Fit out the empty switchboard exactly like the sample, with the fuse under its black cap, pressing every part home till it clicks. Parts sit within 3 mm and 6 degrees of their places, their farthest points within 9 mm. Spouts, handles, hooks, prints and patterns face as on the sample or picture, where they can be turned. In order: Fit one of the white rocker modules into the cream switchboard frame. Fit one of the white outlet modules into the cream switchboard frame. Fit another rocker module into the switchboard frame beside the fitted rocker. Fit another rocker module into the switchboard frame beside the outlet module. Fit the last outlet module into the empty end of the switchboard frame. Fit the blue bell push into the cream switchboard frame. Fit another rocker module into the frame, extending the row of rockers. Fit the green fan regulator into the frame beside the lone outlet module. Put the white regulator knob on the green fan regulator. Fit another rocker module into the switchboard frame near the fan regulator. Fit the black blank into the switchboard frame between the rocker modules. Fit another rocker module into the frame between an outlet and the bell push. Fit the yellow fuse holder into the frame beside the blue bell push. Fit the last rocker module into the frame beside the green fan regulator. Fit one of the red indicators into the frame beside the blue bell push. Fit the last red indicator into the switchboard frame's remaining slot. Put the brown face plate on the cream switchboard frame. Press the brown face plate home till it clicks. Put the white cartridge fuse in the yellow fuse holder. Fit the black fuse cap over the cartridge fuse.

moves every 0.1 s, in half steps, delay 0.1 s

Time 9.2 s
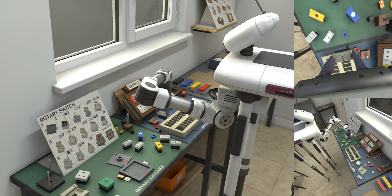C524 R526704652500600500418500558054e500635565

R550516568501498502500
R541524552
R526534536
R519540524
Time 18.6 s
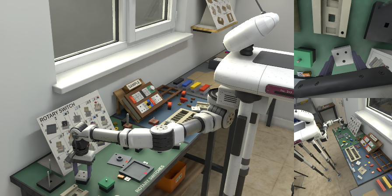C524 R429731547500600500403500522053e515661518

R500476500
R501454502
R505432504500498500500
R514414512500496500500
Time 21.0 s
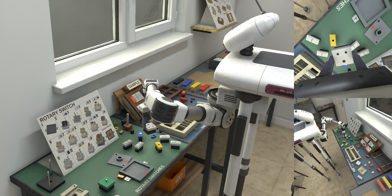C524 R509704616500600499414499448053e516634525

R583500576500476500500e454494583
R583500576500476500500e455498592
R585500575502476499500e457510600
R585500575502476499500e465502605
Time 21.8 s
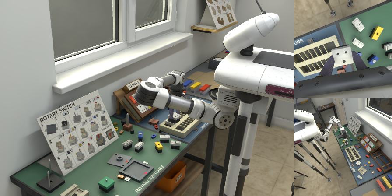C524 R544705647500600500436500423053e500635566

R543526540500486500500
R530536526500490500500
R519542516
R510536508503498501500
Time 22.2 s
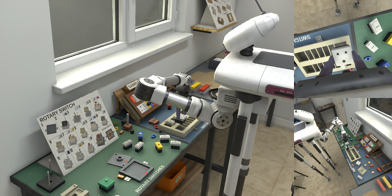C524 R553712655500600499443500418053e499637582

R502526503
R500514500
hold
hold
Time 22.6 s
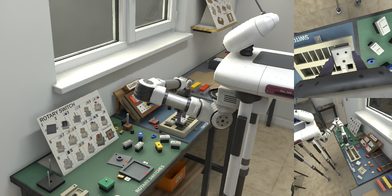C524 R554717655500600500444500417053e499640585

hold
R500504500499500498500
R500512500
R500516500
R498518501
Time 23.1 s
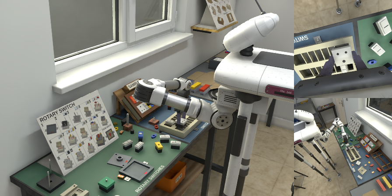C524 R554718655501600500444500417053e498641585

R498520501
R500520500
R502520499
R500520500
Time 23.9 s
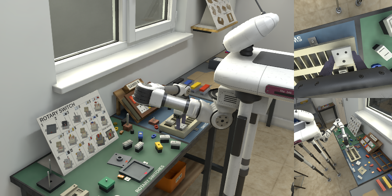C524 R553727655501600500444500417053e498645587

R500522500
R501528502
R500530500
hold
hold
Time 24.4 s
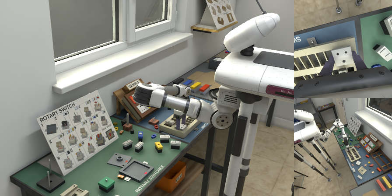C524 R553727655501600500444501417053e498645587

R500520500
R501508502
R501502502
R501496502
hold
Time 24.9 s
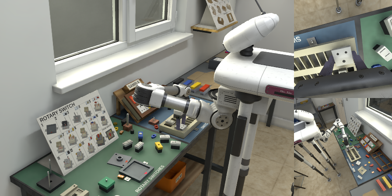C524 R553727655501600500444501417053e498645587

hold
hold
R501496502500500500510
R501496502500500500509
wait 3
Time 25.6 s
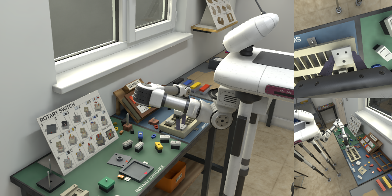C524 R553727655501600500444501417056e498645587

hold
R497494499
R499484498
R493468497
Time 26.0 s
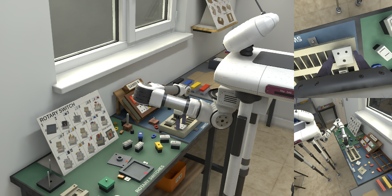C524 R553726655501600500444501417062e498644587

R483450491500502500500
R459446478500504500500
R432454461500506500500
R412470450498506501500e501502397
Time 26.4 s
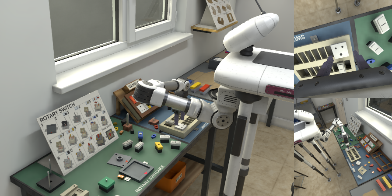C524 R549717653501600500443501418062e498640580

R401486448498506501500e505510396
R400498446499508498500
R399500444500508500500
R399500444500508500500
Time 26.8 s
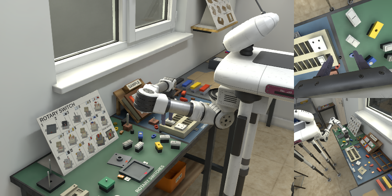C524 R529713643501600500438501421062e499641558

R399500444498508501500
R400500446498508501500
R398500447501508502500
R400502446501508502500
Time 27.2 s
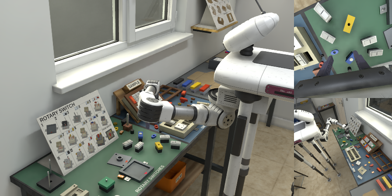C524 R508713631501600500434500425062e504643541

R403506446500506500500
R414510454498506501500
R429514463498506501500
R446522472
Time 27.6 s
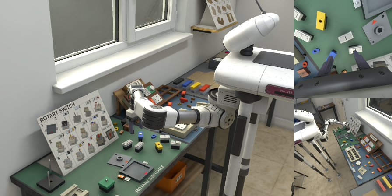C524 R487714621501600500430501428062e507646532

R462534479500502500500
R476538487501502502500
R489532493
R497520499
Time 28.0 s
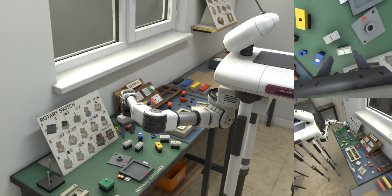C524 R478721616501600500429500430062e508650531

R501510502
hold
hold
hold
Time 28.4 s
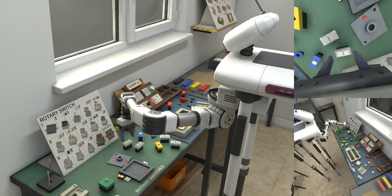C524 R478723616500600500429500430062e507651531

R500508500
R500518500
R500526500501500497500
R498528501
R500526500
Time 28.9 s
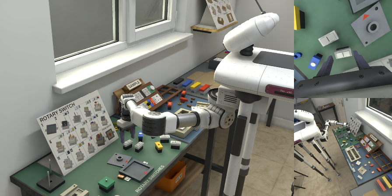C524 R478727616501600500429501430062e507653531

R501522502
hold
R500504500
hold
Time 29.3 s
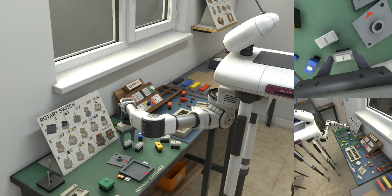C524 R478731616501600500429501430062e507655531

R500500500500500500460
R500500500500500500460
R500500500500500500460
hold
R500500500500500500460
R500500500500500500490
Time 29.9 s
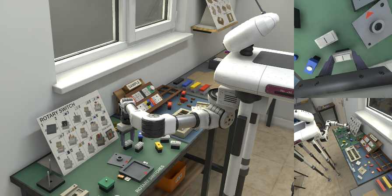C524 R478731616501600500429501430054e507655531

R500494500500500500490
R500484500500500500490
R500464500
R501442502e506478494
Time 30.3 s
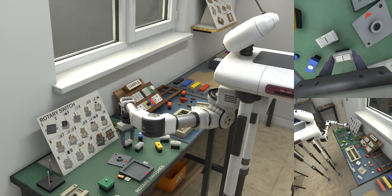C524 R478729616501600500429501430054e507655531

R511424510500506500500
R526412524500516500500
R543418540500526500500
R556440550500534500500
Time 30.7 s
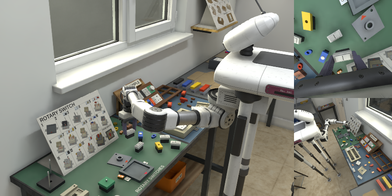C524 R480715618501600501425501434054e508648532

R562466556500538500500
R564486560500538500500
R564496560500540500500
R566498559500540500500
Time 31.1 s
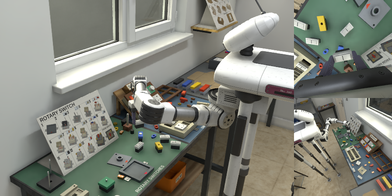C524 R495706631500600500409500459054e505643539

R566500559500538500500
R566500559500538500500
R564500560502540499500
R564500560501540497500
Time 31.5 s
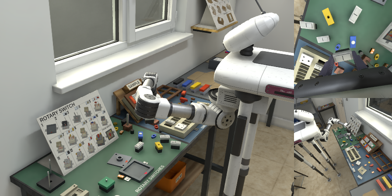C524 R507706642500600500401500483054e501643551

R566500559499540498500
R566500559500538500500
R566500559500538500500
R564500560502540499500
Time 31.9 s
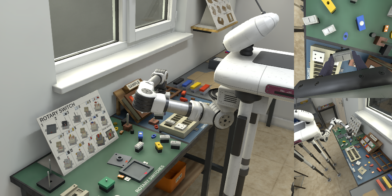C524 R523706656500600500401500516054e498643566

R563502558502538499500
R562506556502536499500e501512576
R553512550500532500500e503516571
R544516542500528500500
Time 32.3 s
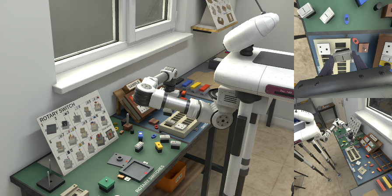C524 R536707668501600500409501542054e497644583

R535524531500522500500
R529534525502516499500
R517536517502510499500
R507532508500506500500
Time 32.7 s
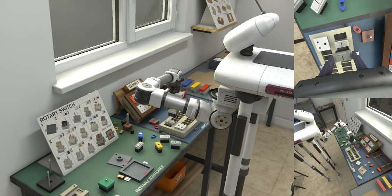C524 R543713674501600500417501555054e498648594

R501520502
R502510499
hold
hold
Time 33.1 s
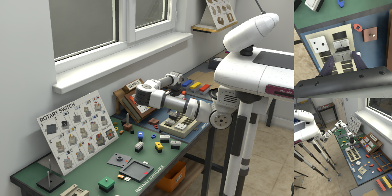C524 R544717674501600500418501557054e498650596

hold
R498504501
R498512501501500502500
R498518501
R500520500
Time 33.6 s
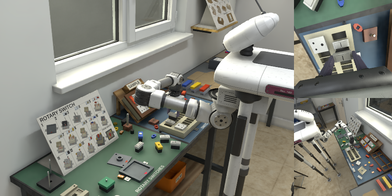C524 R544718674500600500418500557054e498651596

R500520500
R500520500
R500520500
R500522500
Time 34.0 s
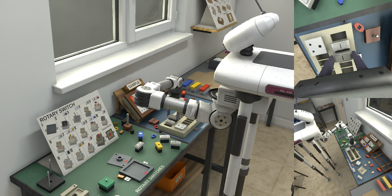C524 R544722674500600500418500557054e498653596

R500522500
R500524500
R500526500
R500528500
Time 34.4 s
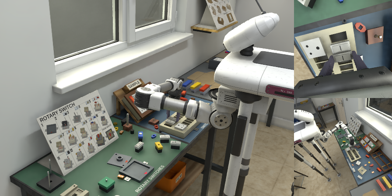C524 R544726674500600500418500557054e498654597

R500536500
R500538500
hold
R500532500
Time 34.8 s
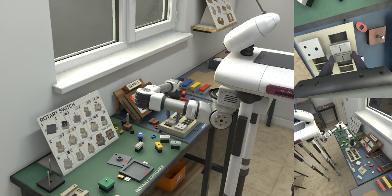C524 R544727674500600500418500557054e498655597

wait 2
R500516500
R500504500500500500510
R500500500500500500509
hold
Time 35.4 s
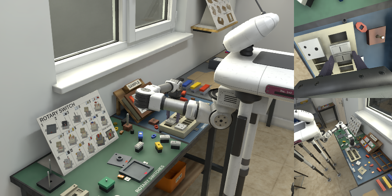C524 R544727674500600500418500557054e498655597

hold
hold
hold
R500498500
R500490500
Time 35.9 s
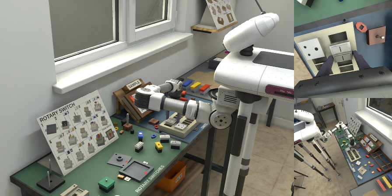C524 R544727674500600500418500557063e498655597

R499478498500498500500
R494466483500492500500
R487460463500484500500
R480466440500472500500
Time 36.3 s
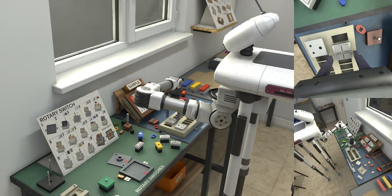C524 R543722672500600500415500553063e498653595

R474480422500464500500
R472490414500462500500
R472496414500462500500e499496401
R472500414500462500500
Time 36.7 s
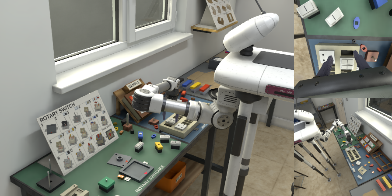C524 R537718656500600501405500530063e496648578

R471504417499462498500
R475504427497466499500
R481506437498472501500
R484512449500478500500
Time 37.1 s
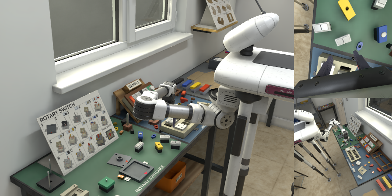C524 R531718640500600500400500505063e498648557

R486516457500480500500
R492520475
R497520490
R499514498
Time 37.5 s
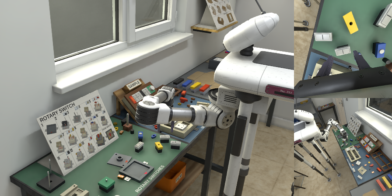C524 R529722632500600501400500493063e501648547

R500506500500500500500
hold
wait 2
R500508500
R500518500
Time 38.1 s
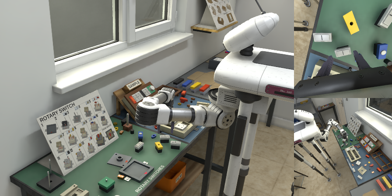C524 R529723632500600500400500493063e501649547

R500526500
R500530500
R500528500
R500520500
